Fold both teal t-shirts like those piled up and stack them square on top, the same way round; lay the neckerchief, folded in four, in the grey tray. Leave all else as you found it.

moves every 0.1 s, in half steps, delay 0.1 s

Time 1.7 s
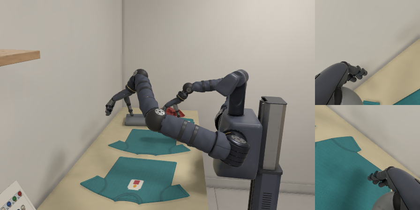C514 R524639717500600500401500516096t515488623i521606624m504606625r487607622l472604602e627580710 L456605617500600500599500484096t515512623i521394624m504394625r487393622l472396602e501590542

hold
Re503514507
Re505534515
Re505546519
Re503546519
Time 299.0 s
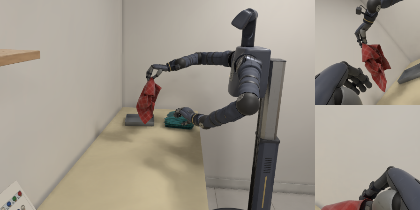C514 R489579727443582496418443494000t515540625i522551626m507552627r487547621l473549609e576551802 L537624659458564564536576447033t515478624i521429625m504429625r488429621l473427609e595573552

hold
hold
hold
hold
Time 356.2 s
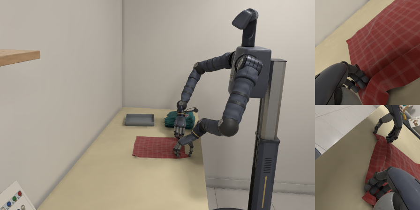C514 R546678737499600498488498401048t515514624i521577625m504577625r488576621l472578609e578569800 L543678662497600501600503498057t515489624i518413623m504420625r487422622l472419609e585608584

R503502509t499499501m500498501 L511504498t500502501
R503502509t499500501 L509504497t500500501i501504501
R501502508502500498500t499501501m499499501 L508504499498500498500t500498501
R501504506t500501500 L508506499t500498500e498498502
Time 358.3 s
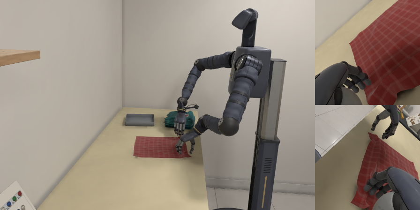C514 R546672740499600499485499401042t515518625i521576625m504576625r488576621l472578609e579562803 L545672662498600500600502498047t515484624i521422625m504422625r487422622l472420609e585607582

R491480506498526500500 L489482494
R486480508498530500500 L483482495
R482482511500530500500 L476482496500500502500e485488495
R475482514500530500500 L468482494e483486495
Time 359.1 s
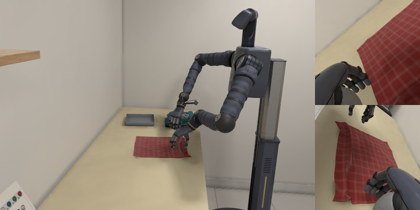C514 R538663745499600498448498415043t515518624i521576625m504576625r488576621l472578609e580554805 L535664659497600500600503498047t515484624i521422625m504422625r487422622l472420609e579602580

R464488518500524502500 L457488490502498502500
R464490518500524500500 L457490492
R467492516500522500500 L459492493
R471492515500518500500 L463494493
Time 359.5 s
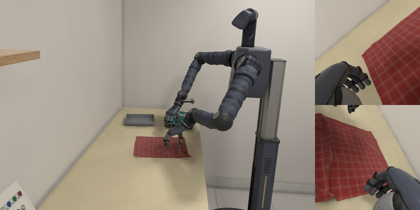C514 R530661749498600498432497426043t515518624i521576625m504576625r488576621l472578609e579551805 L525662657496600500600504499047t515484624i521422625m504422625r487422622l472420609e577600580

R476494512500514500500 L470494495
R486498508500508500500 L482498497
R495500503 Le492494499
hold
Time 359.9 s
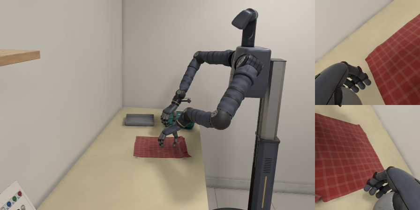C514 R525660751498600498425497434043t515518624i521576625m504576625r488576621l472578609e578550804 L519661656496600500600504499047t515484624i521422625m504422625r487422622l472419609e574599581

hold
hold
hold
R500498498
R502498498
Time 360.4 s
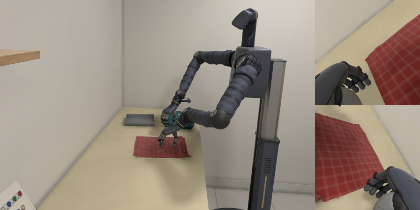C514 R525660751498600498425497434043t515518624i521576625m504576625r488576621l472578609e578550804 L519661656496600500600504499047t515484624i521422625m504422625r487422622l472419609e574598580

hold
hold
hold
R508502491500504500500t500499500i500501500m500501500r500501500l500501500 L513500506500508500500t500508500i500492500m500492500r500492500l500492500
R515504484500508500500 L526502513500514500500t500510500i500490500m500490500r500490500l500491500
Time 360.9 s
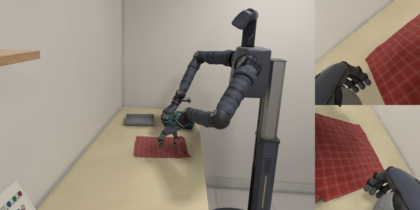C514 R525659751498600498425497434043t515518624i521576625m504576625r488576621l472578609e578549804 L519661656496600500600504499047t515484624i521422625m504422625r487422622l472419609e574598580

R520504479500510500500 L534504516500518500500
R522504477500510500500 L538504517500520500500l501497499
R524508478500512500500 L540504517500522500500
R525510476500514500500e498514498 L539508519498526500500l500499500
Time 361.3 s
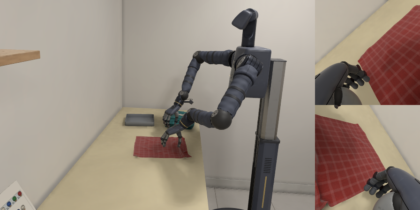C514 R529660747498600498421497439044t515517624i521576625m504577626r488577621l472579609e576549803 L526662659496600501599504486066t515494624i521413625m504412625r487412622l472410609e575598579

R525512476500514500500e504524501 L539510519498528498500
R525514476500514498500e506528501 L539510521500528498500
R524514478500516498500e508532501 L537512519500528498500
R522516479500516500500e510536502 L538516517500530498500
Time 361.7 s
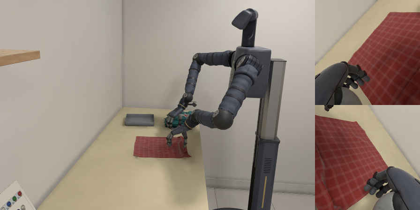C514 R534663742498600499415498448044t515517624i521576625m504577626r488577621l472579609e577554802 L534664664497600501594503466067t515494624i521412625m504412625r487412622l472410609e576598577

R520518481500516500500e512538502 L532516514500530500500
R517518483500516500500e514542500 L526516513500530500500
R515520486500516500500e514540500 L520518512500530498500
R512520490500516500500e511536498 L517518509500528498500
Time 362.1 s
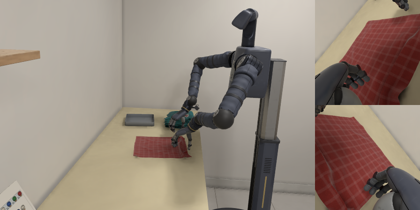C514 R539667738499600499409498459044t515517624i521576625m504577626r488577621l472579609e579562803 L541667667498600501584502446067t515494624i521412625m504412625r487412622l472409609e576597576

R508520491500512500500e509532495 L511518506500524500500
R505520493500510500500e509530495 L508518503500518500500
R503520496e509528495 L504520501500510500500
R502522498e509524497 L506522501
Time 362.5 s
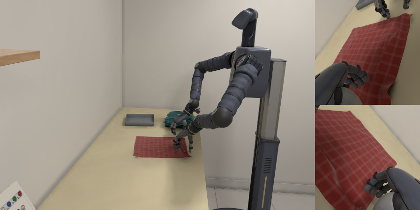C514 R541671736499600499405499468044t515517624i521576625m504577626r488577621l472579609e581569802 L544671668498600501573502431067t515494624i521412625m504412625r487412622l472409609e575595576

R502522498e505520495 L504522503
R502522498e501516494 L502522502
R500518498e501514494 L500518500
R500514500 L500516498
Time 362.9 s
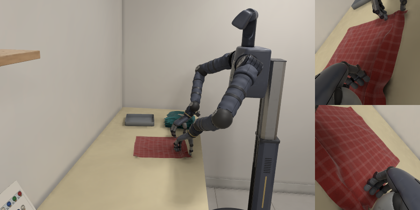C514 R541676735499600499405499469044t515517624i521576625m504577626r488577621l472579609e582574801 L545676669498600501572502430067t515494624i521412625m504412625r487412622l472409609e575597577

R500508500
L502504500
hold
Lt501500500
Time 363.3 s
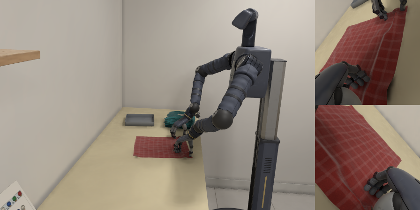C514 R541678735499600499405499469044t515517624i521576625m504577626r488577621l472579609e582575800 L545678669498600501572502430067t514495624i521412625m504412625r487412622l472409609e576598578

R502502500t500495501i500504501m500504500r500504500l500504500 Lt502504500i500496500m500496500r500496500l500497499
R504502501t500485500i500513500m500513500r500513500l501510500 L503504496t502514500i500488501m500488500r500488500l500490496
R506504503t501480500i500514500m500514500r500514500l501511499 L505504495t502516499
R508504503t501481499r500510500 L505504493502500500500t502513498i500493500
R510504504t501487499l500504498 L505504493t501507498
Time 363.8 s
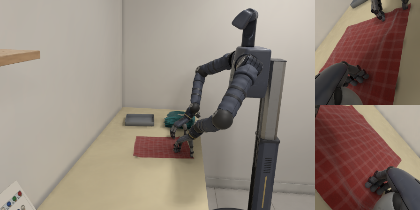C514 R542678735499600499405499469067t515506625i521588626m504588626r488588622l473589609e583575800 L545678668499600501572501430089t515506625i521401626m504402625r487402622l472402606e576598578

R510504504m500503500 L505504493
R508502503t500498500m499500500r500498500l499502500 L505504493t500502500
R508502503t499509501i500497500m500497500r500494500l499498500 L505502493t499500500
R508502503t499517502i500494501m500495500 L505502493t499499501
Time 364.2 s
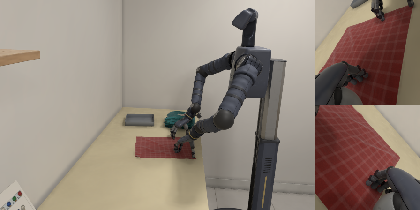C514 R543678736498600499405498469083t516494624i521591625m504592625r488592622l473590609e584575801 L546678667499600502572502430096t516512623i521400626m504400625r487400622l472401605e577598577

R508502503t500523501i500491500m500494500 Lt499499500i500502500m500502500r500502500l500501500
R508502503t500516500r500498500l500499500 Lt499490503i500507501m500505500r500507500l500505502
R504504503t500508500i500497500m500497500r500497500l500497500 Lt499482503i500510501m500507500r500507500l500505502
R500504500500500502500t500503499i500497500m500495500r500493500l500493500 L500504500t499486503r500506500l499502501
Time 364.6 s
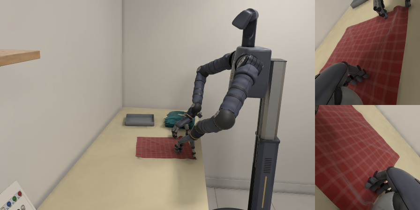C514 R545678737499600500405499469058t515512625i521583626m504586625r488586622l472588609e585575802 L547678667499600501572502430092t516510624i521403626m504402625r487403622l473405607e578597576

Rm500495500r500492500l500493500 Lt500492502i500502500r500504500l499500500
Rt500501500m500495500r500493500l500494500 Lt500497500r500503500l499500500
R498504502t500502500i500498500m500496500r500495500l500495500 L498506500502500502500t501499500i500498499
Rt500501500r500496500 Lt501500500i500498499
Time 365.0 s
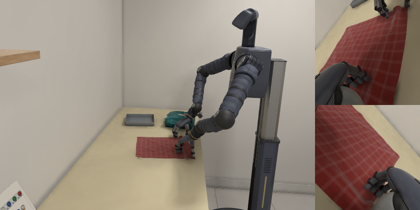C514 R545678736499600499405498469053t515512625i521580626m504581625r488578622l473580609e585575802 L547678667499600501572501430079t514502626i521409626m504407625r487410622l473410609e577597576

Rm500498500l500497500 Lt501500500r500501500
Ri500499500r500498500 Lr500502500l500499500
R498498500m500499500r500498500l500498500 L500500498t500501500
R498488500m500499500 L500490498
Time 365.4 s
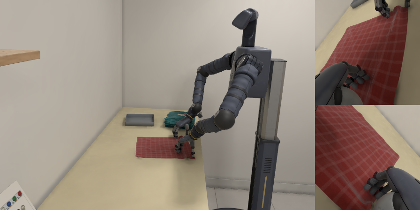C514 R545678737499600499405499469051t515512625i521578626m504578625r488573622l473575609e585575802 L547678667498600501572502430082t515504625i521407626m504407625r487411622l473411609e577597576

R498478500500500500500t500501500i500499500m500499500 L498482500500500500500t500502499i500494500m500493500r500489500l500490496
R498474502t500495500i500507500m500508500r500512500l500513500 L498476500t500502499i500493500r500488500l500491496
R498480502t500489500i500514500m500515500r500518500l501516500 L500478500m500494500l500492496
R500490500m500513500r500517500l501513499
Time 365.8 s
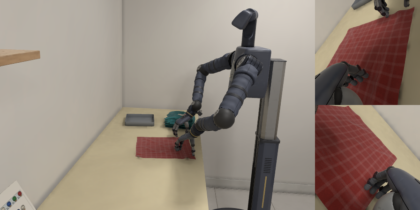C514 R544673737499600500405498469056t515511625i521582626m504582625r488579622l472582610e585573803 L547674667499600501572502430090t515506624i521401626m504401625r487401622l473403606e577596575

Ll500499500
Rl499503499 L498500500l500499500
hold
R496498501t500508500i500494500m500492500r500493500l499494500 L496498499500496500500t500492500i500507500m500508500r500506500l500502501
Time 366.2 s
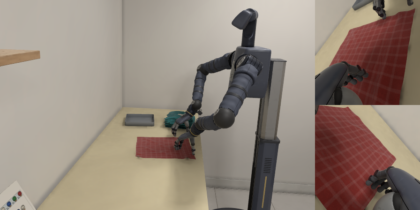C514 R544673737499600500405499469074t515502625i521592626m504592625r488592622l473590609e585572804 L547673667499600501572502430092t515507624i521400625m504400625r487400622l472400605e577595574

R489496502500502500500t500512500i500490500m500488500r500489500l500489501 L490496496500490500500t500487500i500512500m500512500r500511500l500509504
R481496505500506500500t500511500i500490500m500488500r500489500l500494500 L483496493500486500500t500488500i500511500m500512500r500511500l500509504e498498502
R477494506500506500500t500503500i500496500m500495500r500495500l500497500 L477494490500482500500t500488500i500511500m500512500r500511500l500510503
R473494505500508500500t500503500i500496500m500498500r500497500l500499500e483490493 L471492489500478500500t500494500i500506500m500507500l500509501
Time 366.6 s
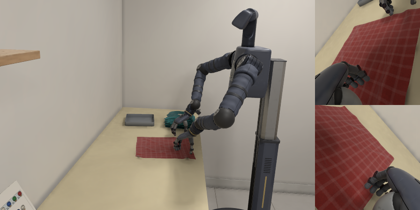C514 R542672738499600500404499471053t515513625i521582626m504580625r488581622l472582609e585572803 L544672665498600501577502436067t515494624i521412626m504412625r487411622l472408608e577595575

R471492505500508500500t500501500i500499500m500499500e483490493 L471492489500476500500t500492500m500501500r500506500
R468490507500508500500t500509499i500495499m500497499 L470492487500476500500t500499500i500501500m500502500r500502500l500501500
R468490509500508500500t500501500i500498500m500499500 L468492484500474500500t500497500i500505500m500505500r500504500l500503500
R466492508500510500500 L466492486500472500500t500493500m500503500
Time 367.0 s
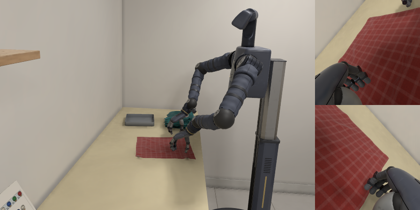C514 R535670739499600499403499477045t515518624i520578625m504577625r488579622l473581609e582570802 L537670663499600501587502451055t515487624i521417626m504418625r487418622l472415609e577596575

R466490508500510500500 L466490486500472500500t500499500i500502500m500502500l500502500
R464490508500510500500 L466490486500472500500t500493499i500504499m500503499l500501500
R464490508500510500500 L466492486500472502500t500502500i500501500m500501500
R466490508502508500500e483488491 L466492486500472502500
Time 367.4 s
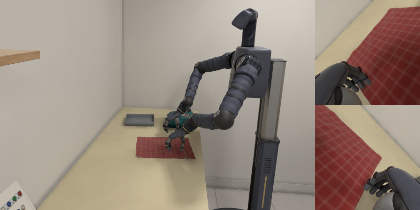C514 R527668741499600499401499484048t515515625i520578626m504578625r488579622l473581609e580568801 L530668660499600501596502471044t515482624i521423625m504422625r487421622l472419609e577598577

R468490509502508500500e483488491 L468490486500474500500t500503500
R470492507500508500500e487492492 L470490487500476500500t500501500
R472492507500508500500e489494492 L472492487498478500500
R477494506500506500500e489494492 L475494490500480500500
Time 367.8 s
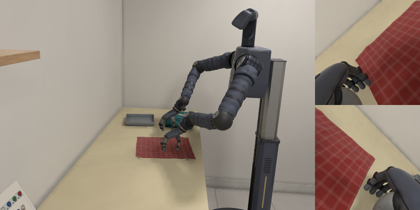C514 R520666743499600500400499491048t515515625i520578626m504578625r488579622l473581609e576566799 L523666657498600501599502490048t515484624i521422626m504422625r487421622l472419609e576599579

R479494504500506500500 L479494492500482500500
R485496503 L485496493500486500500
R491498503500502502500
hold
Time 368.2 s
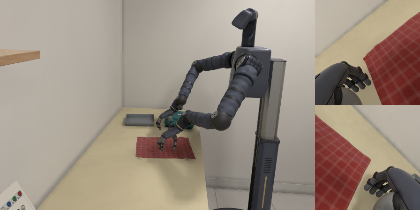C514 R516665744499600500400499494048t515515625i520578626m504578625r488579622l473581609e574565798 L519665655498600500600502502048t515485624i521422626m504422625r487421622l472419609e575600581

hold
hold
R500506490 L497506504
R495512481 L495512507
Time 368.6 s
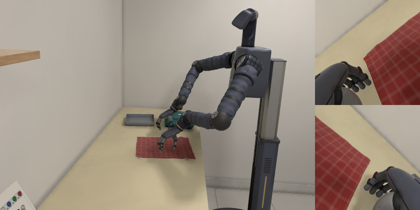C514 R516665743498600500400498494048t515515625i520578626m504578625r488579622l473581609e575566798 L519665655498600500600502502048t515485624i521422626m504422625r487421622l472419609e575600582

R492518474500502500500 L492518509e492504513
R493520472 L492522509
R492522474500502500500 L492522509
R494524479 L496522510
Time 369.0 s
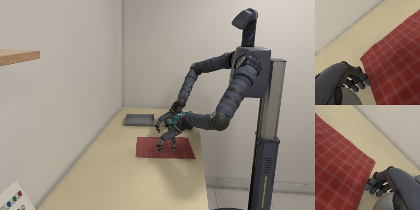C514 R515669738498600500400498495048t515515625i520578626m504578625r488579622l473581609e572569794 L517670657498600500600502502048t515485624i521422626m504422625r487421622l472419609e574602584

R497524485500502500500 L497524506500498500500
R497522493 L498524502
R499522496500502500500e494512487 L500520502
R500520500 L500518500
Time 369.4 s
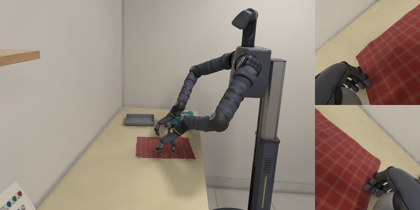C514 R514675735499600500400499497048t515515625i520578626m504578625r488579622l473581609e570574790 L516675658498600500600502503048t515485624i521422626m504422625r487421622l472419609e574604587

R500516500 L500516500
R502512500 L500514500
R502506498
R500502500
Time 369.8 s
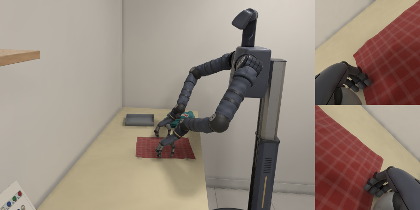C514 R514678735499600500400499497047t515516625i520578626m504578625r488579622l473581609e570576788 L516678658498600500600502503048t514485624i521422626m504422625r487421622l472419609e575605588

hold
hold
R500504500t500505500i501494500m500495500r500495500l500496500 L500504498t501495500i500506500m500505500r500506499l500505500
L500506498
Ri500494500m500495500r500495500l500496500 L500506500500500502500i500506500m500505500r500505500l500505500
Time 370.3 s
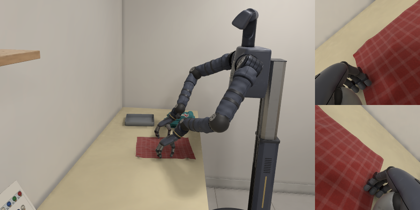C514 R514678735499600500400499497044t515516625i521575626m504575625r488576622l473579609e570576788 L517678658498600500600502503044t515483624i521425626m504424625r487424622l472422609e575605588

R498506502500500502500t500505500i500493500m500495500r500494500l500496500 L500508500t500496500i500506500m500505500r500505500l500505500
Rt500505500i500494500m500495500r500494500l500496500 Lt500496500i500506500m500505500r500505500l500505500
R498506502502500502500i500493500m500495500r500494500l500495500 L500508498498500502500i500506500m500505500r500505500l500505500
Rt500505500i500493500m500495500r500494500l500495500 Lt501495500i500506500m500505500r500505500l500505500
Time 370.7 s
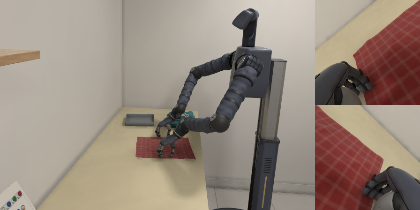C514 R514678735498600500400498497033t515520625i521567626m504569625r488569622l472574609e570576788 L517678658498600500600502503034t514481624i521433626m504430625r487430621l472428609e575605588

Rt500506500i500493500m500495500r500494500l500495500 L498508498500500502500i500506500m500505500r500505500l500505500
R500506502500500502500i500493500m500495500r500494500l500495500 Lt501495500i500506500m500505500r500505500l500505500
Rt501506500i500493500m500495500r500494500l500495500 L498508498500500502500t500495500i500506500m500505500r500505500l500505500
R498508502500500502500t501507500i500493500m500495500r500494500l500495500 Lt500495500i500506500m500505500r500505500l500505500
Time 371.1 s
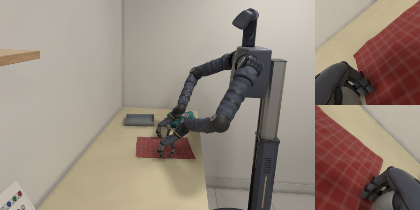C514 R514677735497600500400497497021t514525625i521558626m504563625r488562622l472567609e570576788 L517678658497600500600503502024t515478624i521440626m504437625r487437622l472434609e575605588

Rt500507500i500493499m500495500r500494500l500495500 L500508500500500502500t500494500i500507500m500505500r500505500l500505500
R500508502500500502500t500507500i500492499m500495500r500494499l500495500 Lt501494500i500507499m500505500r500505500l500505500
Rt500507500i500494499m500495500r500494499l500494500 L498508498500500502500t501494500i500507499m500505500r500505500l501505500
Rt500506500i500496499m500494500r500494500l500494500 Lt501494500i500506499m500505500r500505500l501505500
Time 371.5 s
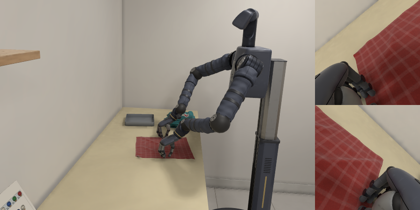C514 R514677735496600500400496497006t515532625i521549625m504557626r488554622l472561609e571577788 L517677658496600500600504502012t514472624i521449626m504443626r487443622l472441609e575606588

R498508500502500502500t500507500m500494500l500494500 Lt500494500m500506500r500505500l500505500
Rt501506500m500494500r500495500l500494500 Lt500494500m500506500r500505500l500505500
R500508502t501508499m500494499l500494500 L500508498t500495500m500506500r500505500l500505500
Rt501509499l501495500 Lt500494500r500505500l500505500
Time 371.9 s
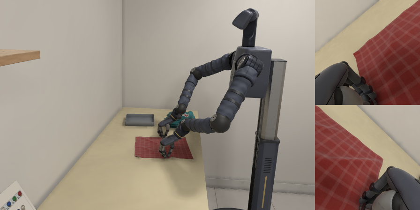C514 R514677735495600500400495497000t514537625i521547624m504549626r488548622l472553610e571577788 L517678658495600500600505502000t515466624i521453625m504450626r487449622l472447609e575606588

R500508502t501509499 Lt501494500m500503499
Rt501509499m500499500 Lt501493500
Rt502514495i499494498m500497499 Lt501493500
Rt503526489i498488494m500493496 Lt501492499i500499500m500501500
